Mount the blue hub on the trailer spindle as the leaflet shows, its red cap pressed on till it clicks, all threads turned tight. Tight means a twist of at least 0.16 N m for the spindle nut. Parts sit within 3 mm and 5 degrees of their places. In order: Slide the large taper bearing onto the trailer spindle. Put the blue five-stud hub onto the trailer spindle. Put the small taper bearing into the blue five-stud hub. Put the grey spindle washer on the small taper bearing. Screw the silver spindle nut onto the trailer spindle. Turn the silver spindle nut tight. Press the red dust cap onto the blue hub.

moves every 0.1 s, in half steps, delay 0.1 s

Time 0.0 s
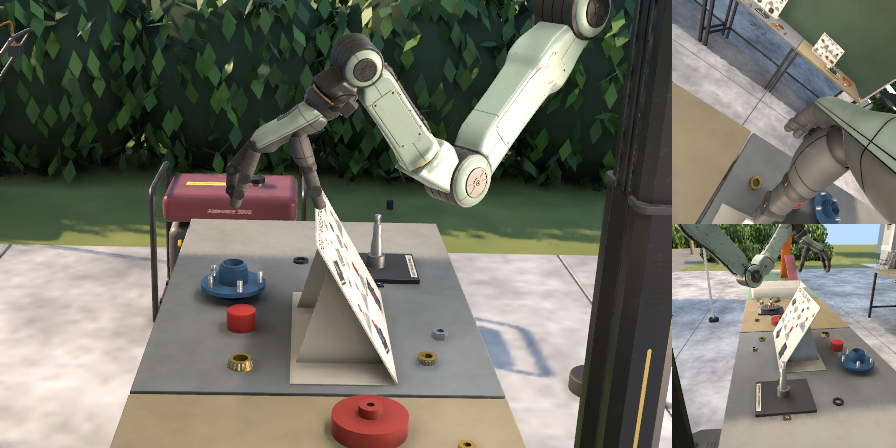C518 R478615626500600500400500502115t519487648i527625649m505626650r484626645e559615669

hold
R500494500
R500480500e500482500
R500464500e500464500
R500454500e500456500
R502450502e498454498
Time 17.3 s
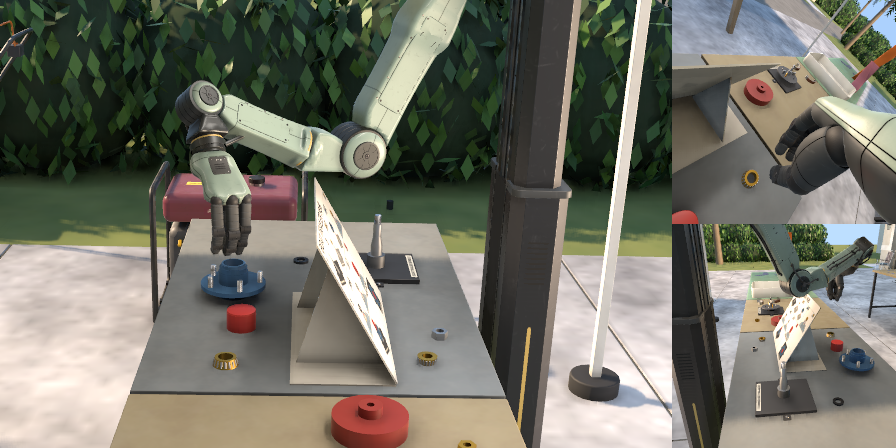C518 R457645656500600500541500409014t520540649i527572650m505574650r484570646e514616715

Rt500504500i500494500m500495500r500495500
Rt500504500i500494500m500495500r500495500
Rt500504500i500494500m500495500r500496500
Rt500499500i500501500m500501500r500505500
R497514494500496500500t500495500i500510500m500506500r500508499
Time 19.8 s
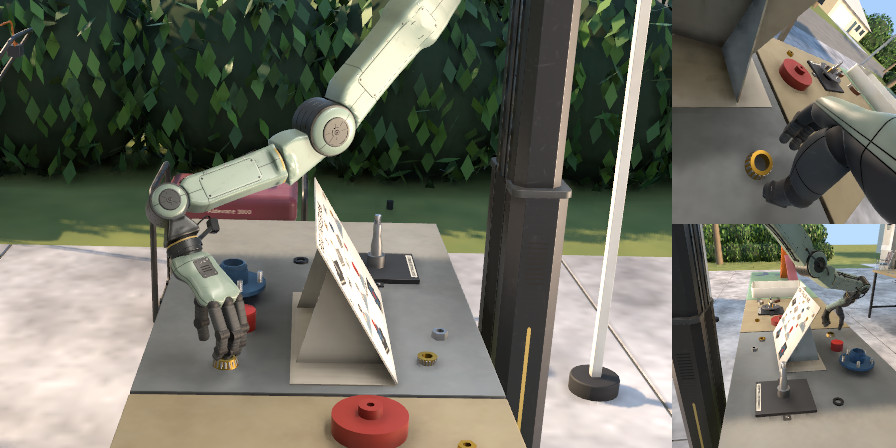C518 R452688643500600500570500429064t520515649i527597650m505598650r484598645e497601700

hold
hold
R507506507
R513516515498496500500
R516526517
R513532513500498500500t500502500i500499500m500499500r500499500
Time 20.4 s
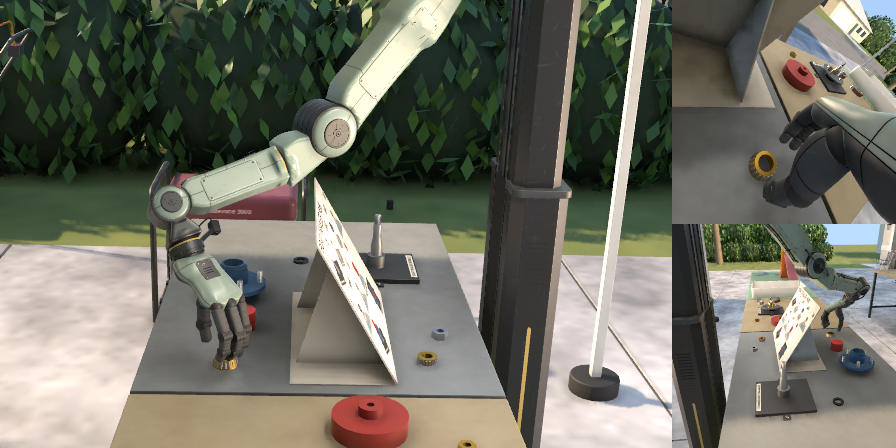C518 R454690645500600500572500431064t520515649i527597650m505598650r484598645e499603702

R507532507500498500500t500506500i500495500m500495500r500495500
R500526502t500509500i500492500m500492500r500492500
R500516500t500511500i500490500m500490500r500490500
Rt500511500i500490500m500490500r500490500
Rt500510500i500489500m500489500r500489500
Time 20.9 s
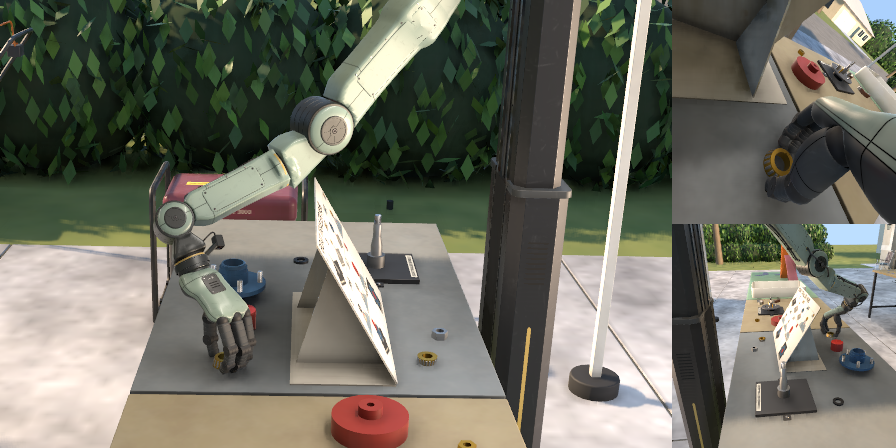C518 R455697646500600500572500431044t520525649i527588650m505588650r484588645e496600701

Rt500496500i500499500m500495500r500495500
Rt500502499i500498499m500500499r500496500
Rt501511498i500495499m500500499
Rt501516497i500493499m500499499
Rm500498499
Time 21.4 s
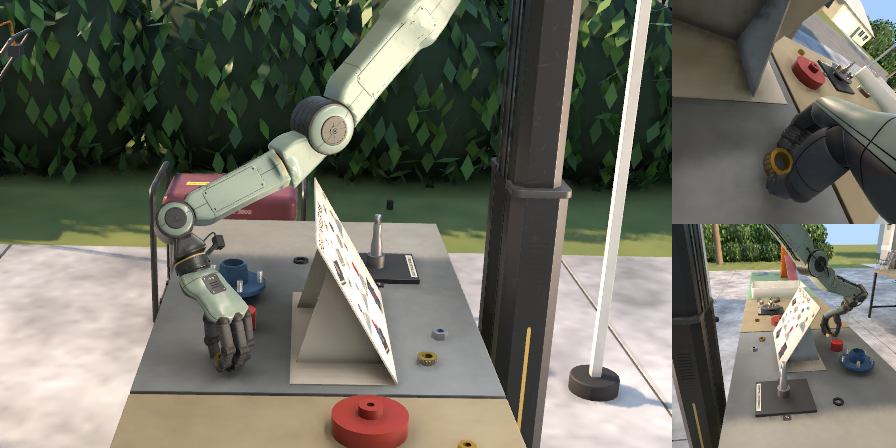C518 R455697647500600500573500431038t520527649i527585650m505584650r484579645e496600701

Ri499491498m500497499
Rt501514497i499489498m501495499
Rr500499500
Rt502515497
R500498500t502516497r500499500
R500490500
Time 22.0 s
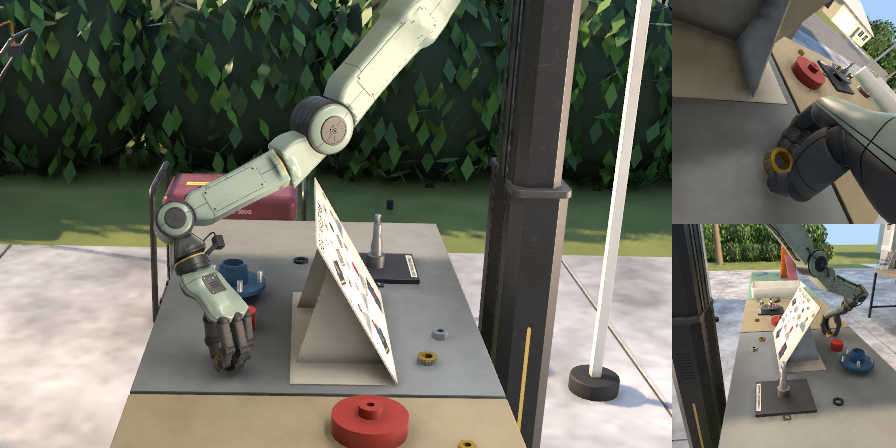C518 R455697647500600499572500431037t519528649i527585650m505583650r484578645e496600701

R500482500
R500472500t502516496i500488497
R500468502t502517496
R500468500t502518496m500495499
R500476500i499488497
